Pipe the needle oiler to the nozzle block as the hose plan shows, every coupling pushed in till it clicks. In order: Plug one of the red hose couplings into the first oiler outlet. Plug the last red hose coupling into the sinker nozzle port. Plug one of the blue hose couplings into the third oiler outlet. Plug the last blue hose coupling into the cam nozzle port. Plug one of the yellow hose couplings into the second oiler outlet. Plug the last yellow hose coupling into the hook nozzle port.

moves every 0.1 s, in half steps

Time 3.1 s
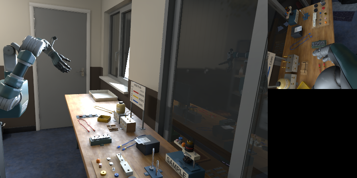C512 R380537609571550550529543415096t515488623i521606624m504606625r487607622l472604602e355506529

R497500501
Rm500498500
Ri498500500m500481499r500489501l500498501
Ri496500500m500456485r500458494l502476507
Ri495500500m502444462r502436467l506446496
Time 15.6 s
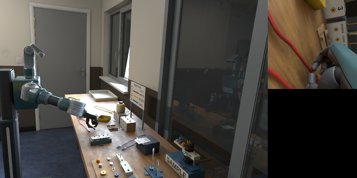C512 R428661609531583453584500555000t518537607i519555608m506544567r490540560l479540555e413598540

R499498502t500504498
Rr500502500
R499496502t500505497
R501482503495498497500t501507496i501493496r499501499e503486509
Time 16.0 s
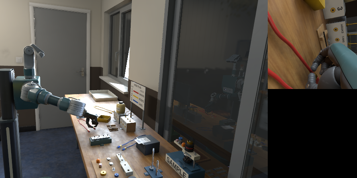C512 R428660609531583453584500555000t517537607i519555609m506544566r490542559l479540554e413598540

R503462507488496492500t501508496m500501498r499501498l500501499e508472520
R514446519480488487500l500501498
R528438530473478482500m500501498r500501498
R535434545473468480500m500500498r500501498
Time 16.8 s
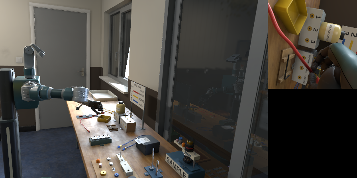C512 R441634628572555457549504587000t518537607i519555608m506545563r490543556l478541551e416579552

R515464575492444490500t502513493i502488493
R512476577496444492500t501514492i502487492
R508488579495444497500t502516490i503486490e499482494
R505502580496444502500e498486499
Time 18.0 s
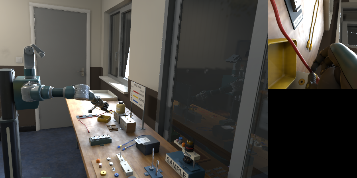C512 R449646669566568532461495592000t517537607i519555609m506545563r490543556l478542551e416577558

R499504502t501510495i502491495m500500499
Rt501508496i502492496
R497500501500500500500
hold
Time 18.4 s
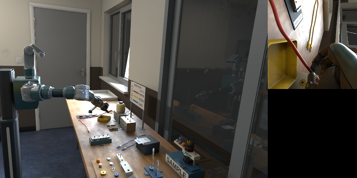C512 R449646669566568532461495592000t518537607i520555609m506545562r490543556l478542551e416578559

hold
R498508499498500506500
R497518501495502511500
R497528501492502516500m500500501
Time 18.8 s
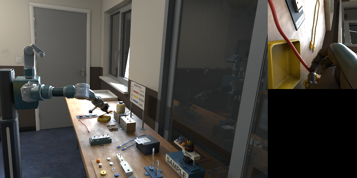C512 R449648669563571531461495592000t518538607i520554608m506545562r490543556l478542551e416576561

R499534502491504521500
R509532504492504519500
R514524507495502511500
R511512505
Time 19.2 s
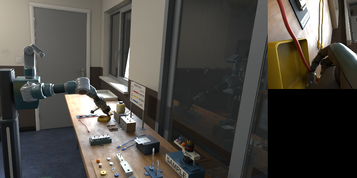C512 R451655670554580526464495593000t518538607i520554608m506545563r490543556l478542551e414569572

R502504501499500502500
Rt500509495i500492495
R498504499t501510494i501491494
Rt501512493i502489493
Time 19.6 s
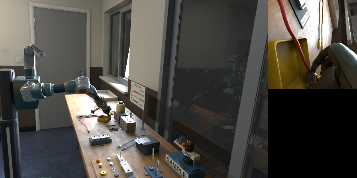C512 R451655670554581525464495593000t518538607i519554608m506545563r490543556l478542551e414568573

Rt501510494i502491494
Rt500512494i500489494
Rt501513493i501488493
Rt501514492i501487492
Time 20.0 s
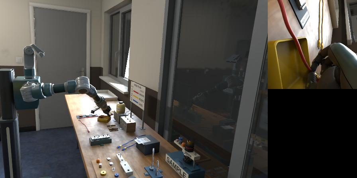C512 R451655670554581525464495593000t518538607i520554608m506545563r490543556l478542551e414568573

Rt501515491i502486491
hold
Rt501511494i502489494
R494504501499500502500t501509495i502491495m500500501r500500501l501499501
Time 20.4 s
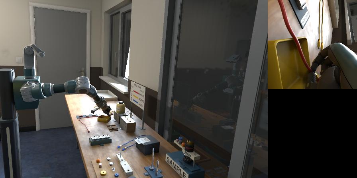C512 R451655670554581525464495593000t518538607i520554608m506545563r490543556l478542551e414568573

R491504499496498507500t501510495m500500502r500499501
R489504498495494511500t500511494i500490494l501499502e486472539
R488506497492492516500r500500501e489482531
R488506497490490519500t500512493i498489493e493496524
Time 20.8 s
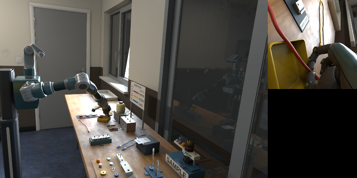C512 R450655670546585525461494592000t520538607i525553608m506545565r490542557l479541552e412563579

R496510499491492518500t499513493e496510524
R505510503493494514500t500514492i497489493m500500499r500500499l500500499e498520521
R508506503496496507500i501487492e501518517
Rt502514492e501510506
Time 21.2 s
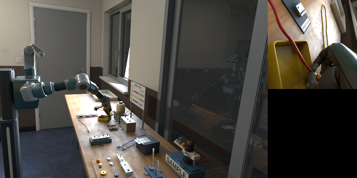C512 R450656670536591522457495590000t518538606i519554608m506545564r490542557l478541552e411564583

R498504499498500499500m500500499
Rr500501499l500501499
hold
R502506501
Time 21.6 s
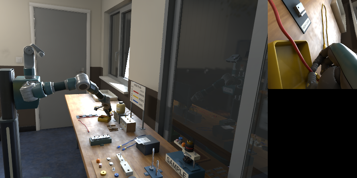C512 R450657670536591522457495590000t518538606i519554608m506545563r490543556l478542551e411564583

R503508502e504518498
R508510503e506524499
R512510503e504524501
R516508505501502496500
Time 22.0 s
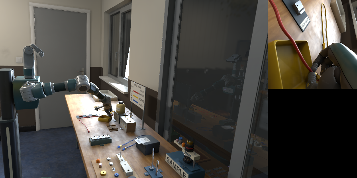C512 R452657670536591522457495590000t518538606i519554608m506545563r490543556l478542551e412567582

R516506505502504494500
R514504507503502492500
R522500510503502492500
R532500514503504492500e504524505
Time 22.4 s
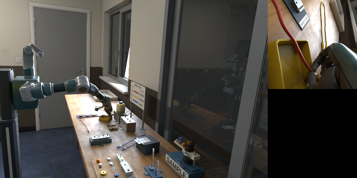C512 R453657671539589523458495590000t518538605i519554607m506545563r490543556l478542551e412568582

R538500515e503526507
R542500513t501511496i502490496e501520510
R544502510t501510497i502491497m500500501r500499501l501499501e499516509
R544504505t501511496e501518506
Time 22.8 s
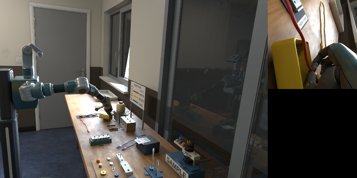C512 R452657674539589524458494590000t519538605i520554606m506545563r490543556l478542551e412571583

R544504498i501489496e503518499
R536508493498502496500t497511495e503518495
R534508492
R532498492t498511494i500486494
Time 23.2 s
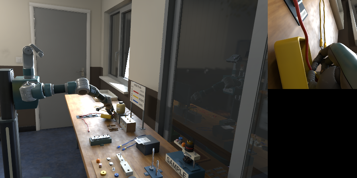C512 R456657673541588523459496591000t521540606i519556608m506545564r490542557l479541552e413572582

R506500494i502486492
R488500492t499512493i503485491m500500499r500501499e506502487
R482502491
R483502496t499513492l500501499
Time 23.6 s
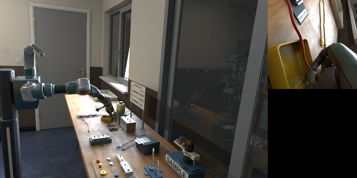C512 R455656671542588523460495591000t520540606i519555608m506545563r490543557l479541552e414571578

R490502501
hold
hold
hold
